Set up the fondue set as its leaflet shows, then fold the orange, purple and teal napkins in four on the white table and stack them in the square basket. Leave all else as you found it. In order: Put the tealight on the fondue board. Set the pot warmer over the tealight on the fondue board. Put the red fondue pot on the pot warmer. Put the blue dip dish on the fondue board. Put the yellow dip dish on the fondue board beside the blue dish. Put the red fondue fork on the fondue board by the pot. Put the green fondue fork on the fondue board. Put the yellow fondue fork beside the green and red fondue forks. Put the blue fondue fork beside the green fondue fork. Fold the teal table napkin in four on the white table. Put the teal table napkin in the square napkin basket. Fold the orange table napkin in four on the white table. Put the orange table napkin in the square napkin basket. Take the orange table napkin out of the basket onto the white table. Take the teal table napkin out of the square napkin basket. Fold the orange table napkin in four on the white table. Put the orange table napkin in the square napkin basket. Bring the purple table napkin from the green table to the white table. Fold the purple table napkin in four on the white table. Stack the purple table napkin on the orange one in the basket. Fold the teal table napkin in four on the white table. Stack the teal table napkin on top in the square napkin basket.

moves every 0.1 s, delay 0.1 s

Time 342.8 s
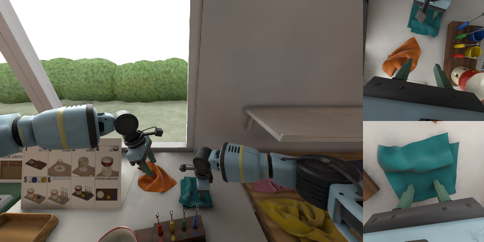C528 R522640333500600500500500600050e584561294 L472595332529596500499500400055e397531284 E500529

hold
R498502500
hold
hold
R499493500
R500484500
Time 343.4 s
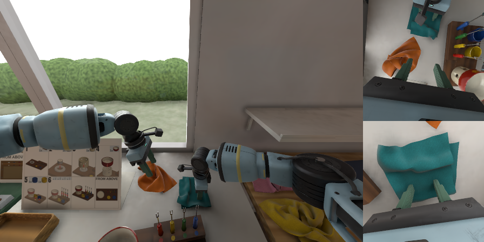C528 R521641333500600500500500600050e582561294 L472595332529596500499500400055e397531284 E500529

R501474500
R503469499501502500500
R509468499502504500500
R515471497503505501500e521480496
R521475496503505501500
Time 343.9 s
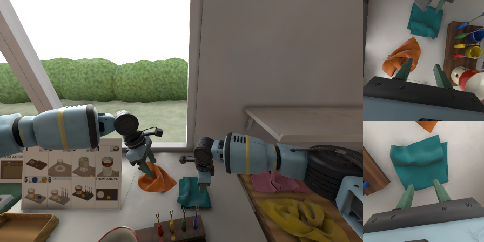C528 R523626333500600502504498600050e587554294 L472595332529596500499500400055e397531284 E500529

R525478495503505500500
R528482494502505500500
R530485493502505500500
R531488493502504500500
R530491493502504500500
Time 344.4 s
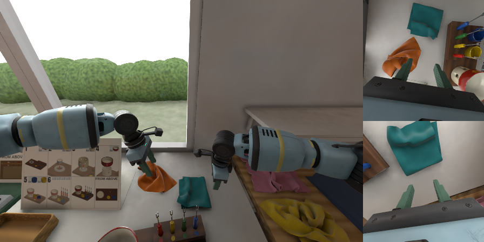C528 R537615330500600508513492599050e602547288 L472595332529596500499500400055e397531284 E500529

R524494494501503500500e521494487
R516497496501502500500e513495491
R507499498
hold
R500501500
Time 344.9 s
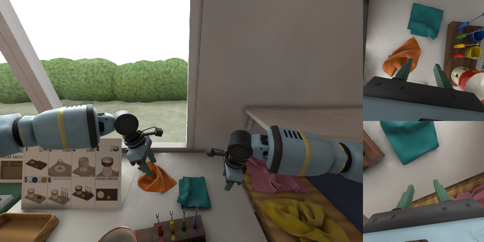C528 R547613328500599510517490598050e612545282 L472595332529596500499500400055e397531284 E500529

hold
R501499499 L501500500500499500500
R506496498500501500500 L505500499499495500500
R511492496500502500500 L510500498499491501500
R516489493500503501500 L515500498499487502500
R520487491500504501500 L519500498498484502497
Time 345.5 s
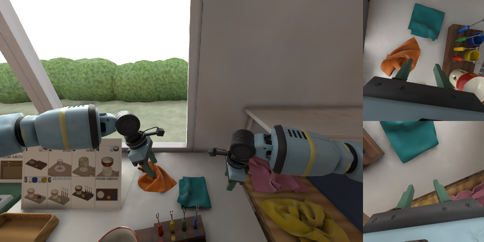C528 R549611327500599510518490598050e614544281 L474595332529596501506499400055e398530285 E500529

R522487490500504500500 L520501498498482502500e517489506
R521487490500504500500 L520502498498482502500
R520487490499504500500 L520502498498482502500
R520488489499504501500 L520502499498482502500
R519490489500504501500e516494482 L521502499498483502500
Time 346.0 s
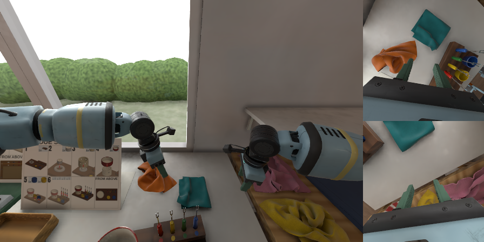C528 R560604321500599510526490596050e623541272 L484596330524597506538496408052e407525288 E500529

R519491489500504500500 L521502499498483502500
R519491488500504500500 L521502499499482502500
R518492488500504500500 L521503500499482502497e527493505
R517494488500504500500 L522503500498482502500e528493504
R517496487499505501500 L521503500498483502500e529493503
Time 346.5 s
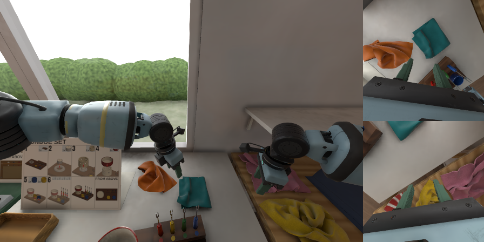C528 R570599315500599510533490594050e632540262 L496597330518598510566495425051e420522291 E500529

R517497487499505501500 L521507500499483502500e528497503
R516496487500504500500 L522508500500482502500
R515496486500504500500 L522513501499482502500
R515498486500505500500 L521517501499483502500
R515497486500505501500 L522520501500483502500
